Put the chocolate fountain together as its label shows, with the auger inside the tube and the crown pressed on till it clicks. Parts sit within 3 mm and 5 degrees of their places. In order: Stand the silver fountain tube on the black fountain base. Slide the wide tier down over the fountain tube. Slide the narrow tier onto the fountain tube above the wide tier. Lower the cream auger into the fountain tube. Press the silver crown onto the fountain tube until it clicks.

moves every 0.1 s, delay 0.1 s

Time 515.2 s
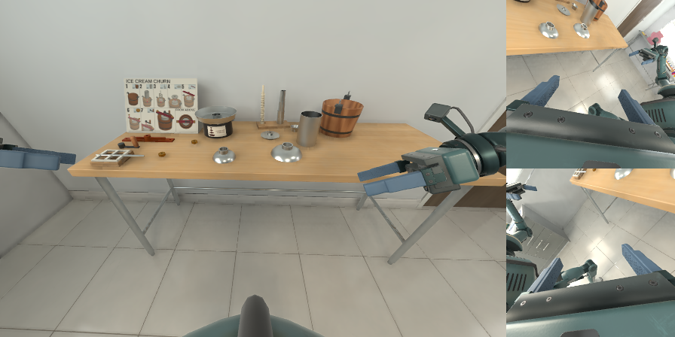C536 R555556315418554519546541579110e633558244 L421540309577546545562462432110e371572236 E501536

hold
R500499500 L500498500
R500495500e500495500 L500495500e500495500
R500489500e500489500 L500490500e500490500
R500484500e500483500 L500484500e500484500
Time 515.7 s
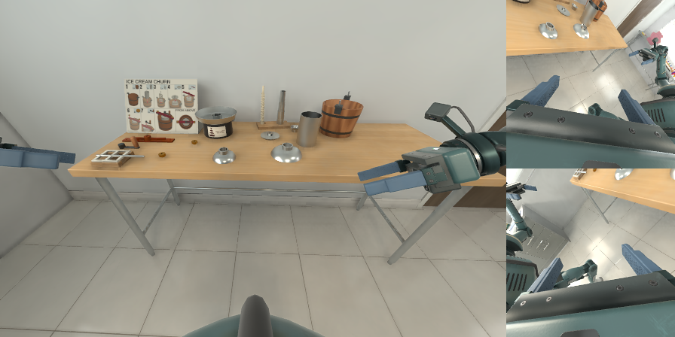C536 R555556314418554519546541579110e633559244 L421540309577546545562462432110e371572236 E501536

R500480500e500481501 L500480500e500480500
R500476500e500479502 L500476500e499476501
R500476500e500479502 L500476500e499477501
R500479500e500480501 L500479500e500479500
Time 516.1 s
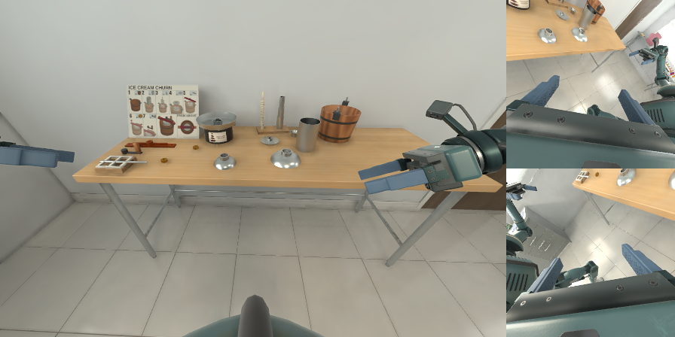C536 R555555315418554520546541579110e633558245 L421538309577546545562462432110e371570237 E501536

R500479500e500480501 L500479500e500479500
R500480500e500480500 L500480500e500480500
R500480500e500480500 L500480500e500480500
R500481500e500480500 L500481500e500481500
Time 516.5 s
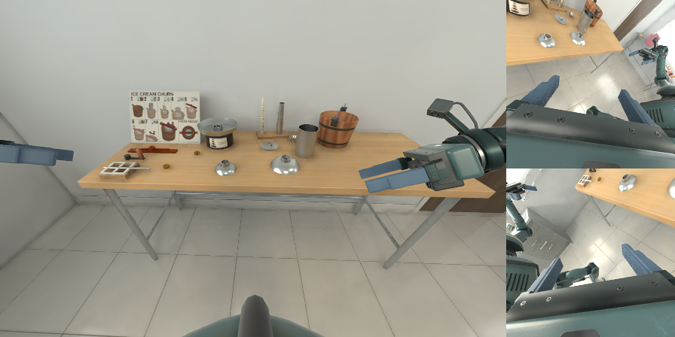C536 R555554315418554519546541579110e633559245 L421538309577546545562462432110e371571237 E501536

R500481500e500481500 L500481500e500481500
R500481500e500481500 L500481500e500482500
R500481500e500481500 L500481500e500481500
R500482500e500481500 L500482500e501482500
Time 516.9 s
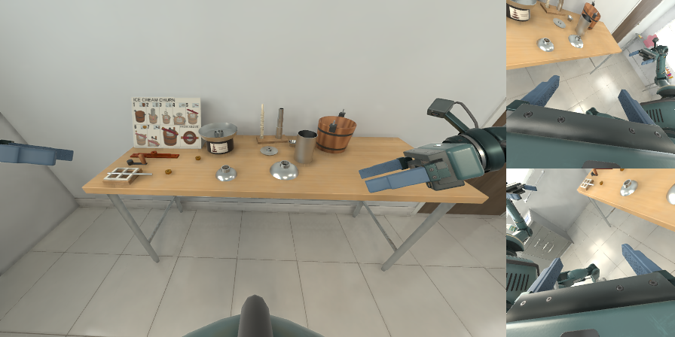C536 R555554314418554519546541579110e633558245 L421538309577546545562462432110e371570237 E501536

R500481500e500480500 L500481500e501481500
R500479500e500479500 L500479500e500479500
R500479500e500479500 L500479500e500479500
R500480500e500479500 L500480500e500480500
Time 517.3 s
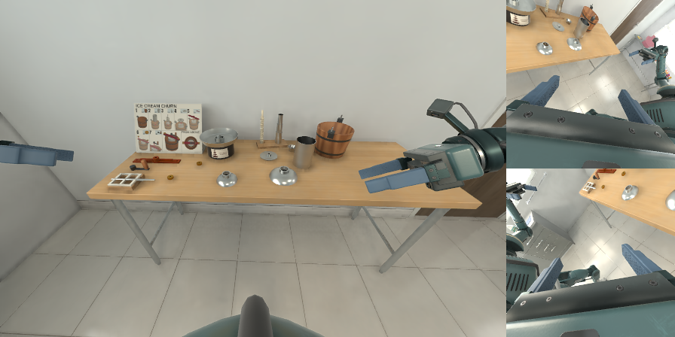C536 R555554314418554519546541579110e633558245 L421538309577546545562462432110e371570237 E501536

R500481500e500480500 L500481500e500481500
R500482500e500482500 L500482500e500482500
R500481500e500482500 L500481500e500481500
R500481500e500481500 L500481500e500481500
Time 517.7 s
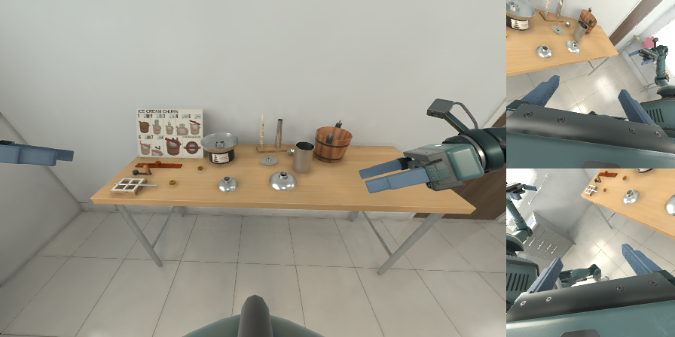C536 R555554314418554519546541579110e633559245 L421538309577546545562462432110e371571237 E501536

R500481500e500481500 L500481500e500481500
R500483500e500482499 L500483500e501483499
R500486500e500481497 L500486500e502486498
R500492500e500486498 L500492500e502491499
